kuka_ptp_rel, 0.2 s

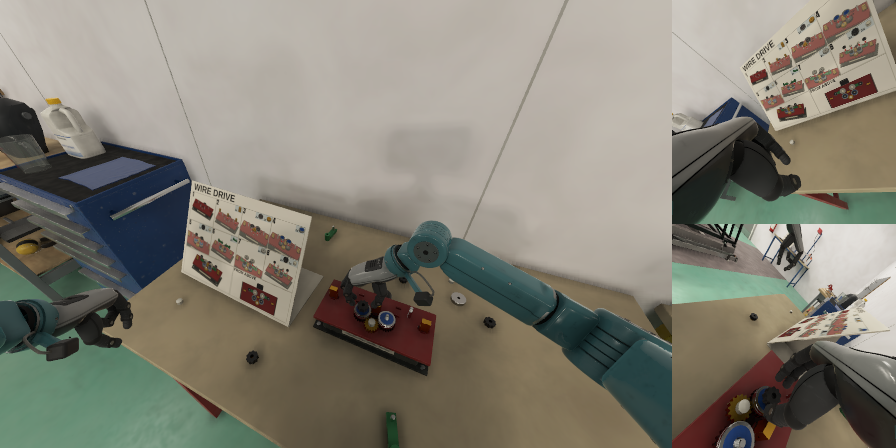R joints 49 38 -52 105 68 -68 -17, 456 -110 117, 0 -1 -100, 39 92 0, 34, tips 15 22 125, 24 71 125, 7 72 126. L joints 52 89 -63 129 49 -52 54, 408 371 163, 0 0 -100, -100 0 0, 9, tips 15 -30 124, 15 -64 125, 6 -43 74. Torso joints 381. Base. Camera 131 -9 601, 79 -9 -61, -11 -99 0

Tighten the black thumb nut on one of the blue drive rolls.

R: PTP_REL {A1 -0.83, A2 -0.34, A3 -0.42, A4 -1.52, A5 0.43, A6 0.94, A7 -2.57}
R: GRIP(33.7)
L: PTP_REL {A1 0.01, A2 -0.05, A3 0.00, A4 -0.04, A5 0.02, A6 -0.03, A7 -0.03}
L: GRIP(8.6)
